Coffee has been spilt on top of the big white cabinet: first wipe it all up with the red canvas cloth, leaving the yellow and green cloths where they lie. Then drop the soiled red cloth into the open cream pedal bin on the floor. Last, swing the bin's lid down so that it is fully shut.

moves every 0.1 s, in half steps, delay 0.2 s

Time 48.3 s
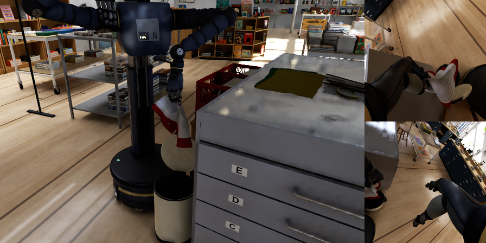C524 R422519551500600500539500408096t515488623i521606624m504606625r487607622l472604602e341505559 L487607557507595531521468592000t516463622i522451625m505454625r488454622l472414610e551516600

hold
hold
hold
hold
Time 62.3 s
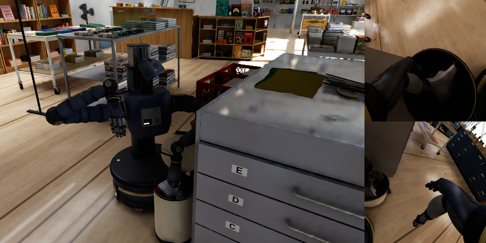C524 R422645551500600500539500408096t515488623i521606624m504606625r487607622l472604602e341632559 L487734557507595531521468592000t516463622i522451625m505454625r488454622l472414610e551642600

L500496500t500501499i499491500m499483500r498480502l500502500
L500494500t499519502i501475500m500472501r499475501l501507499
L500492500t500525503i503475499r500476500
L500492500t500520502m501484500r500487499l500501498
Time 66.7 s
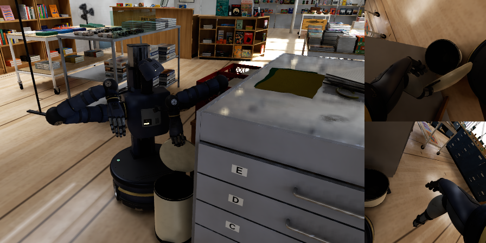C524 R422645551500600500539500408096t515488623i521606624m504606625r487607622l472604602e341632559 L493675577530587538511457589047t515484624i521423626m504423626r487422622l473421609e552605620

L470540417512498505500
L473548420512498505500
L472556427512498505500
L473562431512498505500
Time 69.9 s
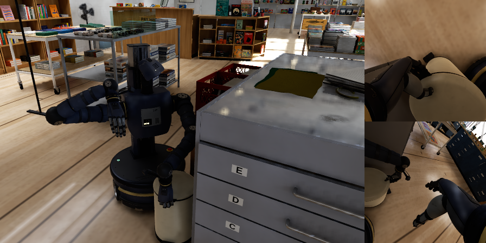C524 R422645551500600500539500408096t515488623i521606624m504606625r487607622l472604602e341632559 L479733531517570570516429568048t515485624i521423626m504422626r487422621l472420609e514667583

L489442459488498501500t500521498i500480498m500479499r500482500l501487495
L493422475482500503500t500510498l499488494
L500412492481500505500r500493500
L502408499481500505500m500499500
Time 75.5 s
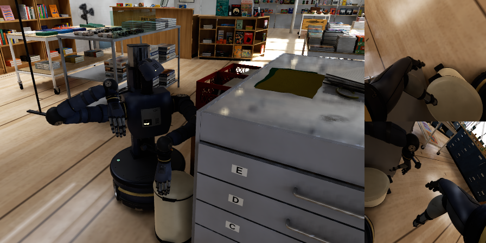C524 R422645551500600500539500408096t515488623i521606624m504606625r487607622l472604602e341632559 L476702522512585551520447583096t515512623i521396625m504394625r487393622l472396603e520650583

hold
hold
hold
hold
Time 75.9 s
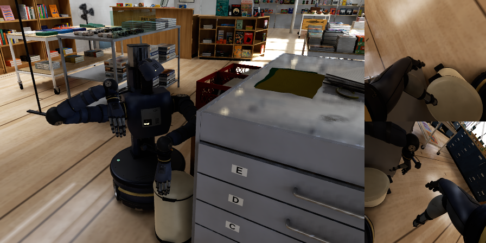C524 R422645551500600500539500408096t515488623i521606624m504606625r487607622l472604602e341632559 L476702522512585551520447583096t515512623i521396625m504394625r487393622l472396603e520650583

hold
hold
hold
hold
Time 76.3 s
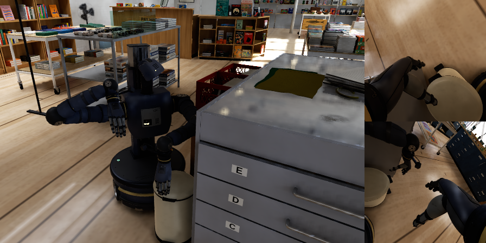C524 R422645551500600500539500408096t515488623i521606624m504606625r487607622l472604602e341632559 L476702522512585551520447583096t515512623i521396625m504394625r487393622l472396603e520650583

done
